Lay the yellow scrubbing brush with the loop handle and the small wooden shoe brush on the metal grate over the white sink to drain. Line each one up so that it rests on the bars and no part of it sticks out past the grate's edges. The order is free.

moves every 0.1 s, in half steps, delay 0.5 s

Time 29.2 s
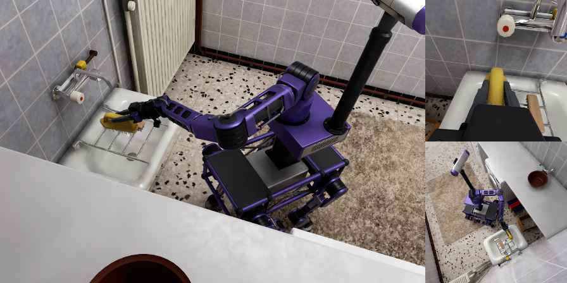C550 R418764497416550522526500597026e527699424

R485562513e489534535
R488544503e487514527
R492528501e490508519
R496514500e495502510
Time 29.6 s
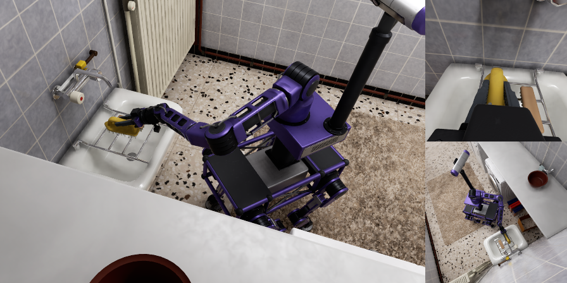C550 R416785510417550526530500595026e522718433

hold
hold
hold
hold
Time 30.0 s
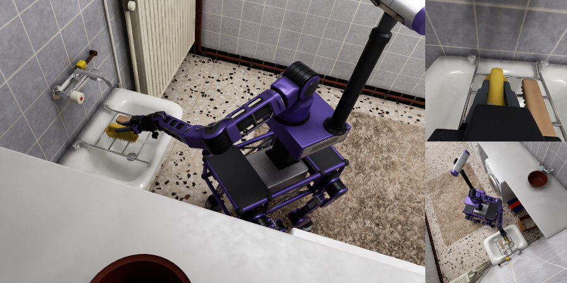C550 R413799514418550527531500595026e520726441

hold
R500498498
hold
hold
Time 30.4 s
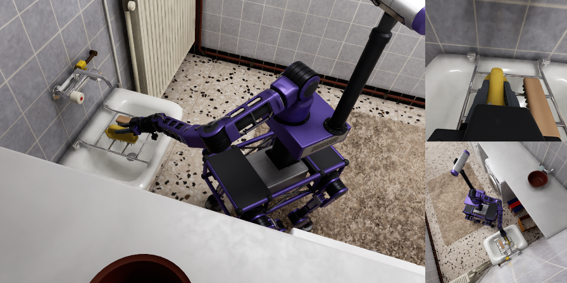C550 R412801514418550526530500595026e519727442

hold
R500502500
R500506500e498498504
R500508500e495496506
R500508500e495498506
R502510500e495500506
R500510502e497504506
R500510500e500506504
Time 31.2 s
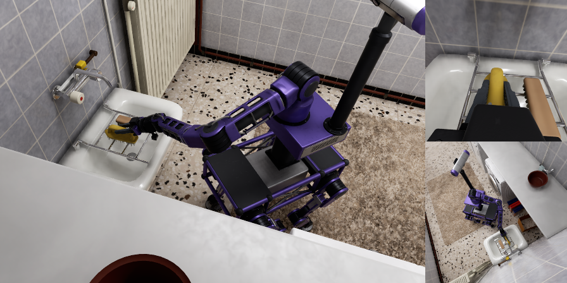C550 R412801514418550526530500595026e519727442

R500510500
R500500500
hold
hold
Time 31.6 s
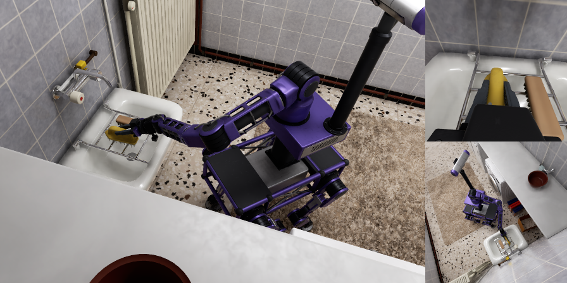C550 R412803514418550526530500595026e518726443

hold
hold
hold
R500500498500500500522
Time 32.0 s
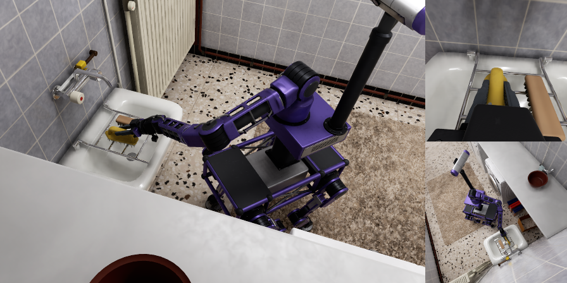C550 R412804514417550526530500595026e518726444

hold
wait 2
R502498500
R506490499
R510478497
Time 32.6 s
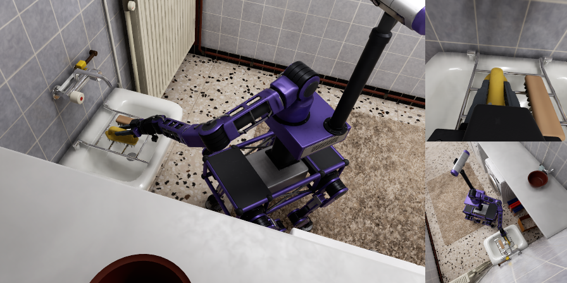C550 R412804514418550526530500595034e518726444

R521462494
R529446491500500498500e505452466
R539436486497500490500e499414466
R548436484494500479532e490380479
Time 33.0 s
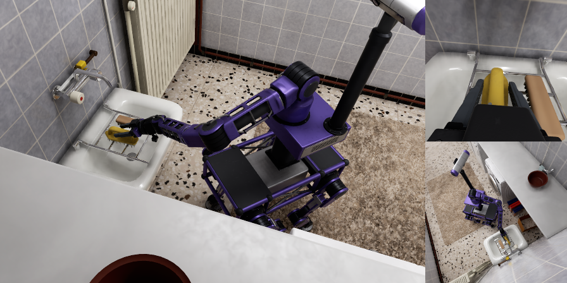C550 R412804514418550526530500595048e518726444

R554442483491500471500
R554448481489500467500
R556452481489500467500
R556454479489500467500e502352546
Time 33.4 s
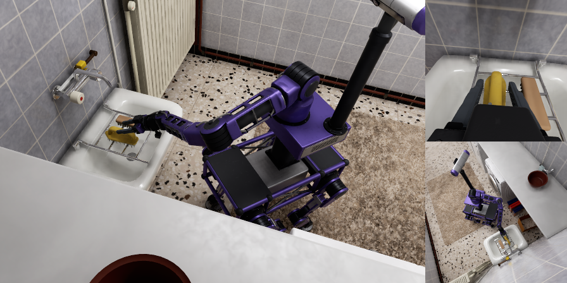C550 R417794512418551526530500595048e519719438

R552460483491500471500
R543466486494498477500
R531476491497498486500
R518486496499500494500
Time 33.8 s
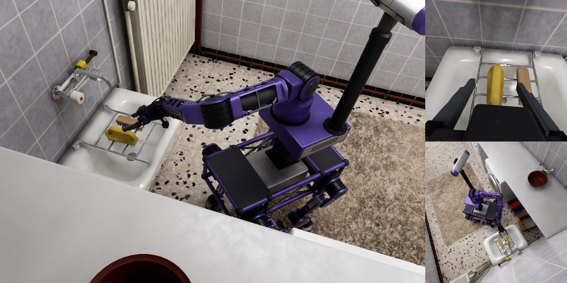C550 R429782508430568522531500595080e517691437

R508494499
R502498498
hold
hold
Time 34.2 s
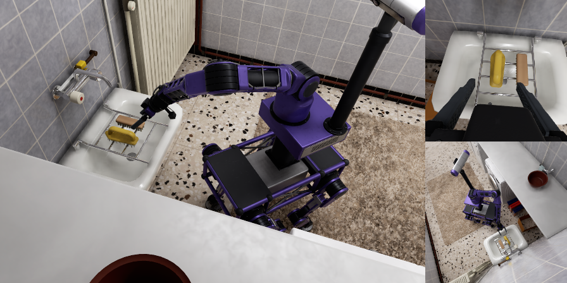C550 R439775504444581518530500595080e519664445

hold
hold
hold
hold
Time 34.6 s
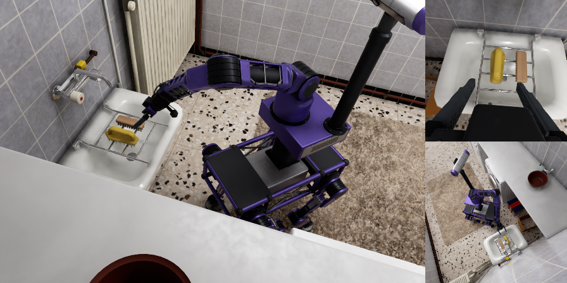C550 R441773504445582518530500595080e520660447

hold
hold
hold
hold
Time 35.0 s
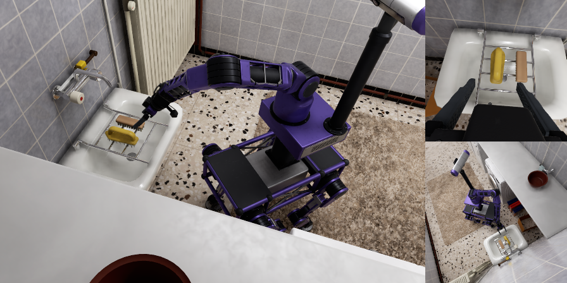C550 R441773504445582518530500595080e520660447

hold
hold
hold
hold
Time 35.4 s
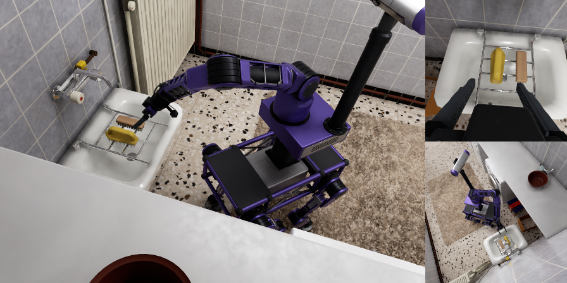C550 R441773504445582518530500595080e520660447

done
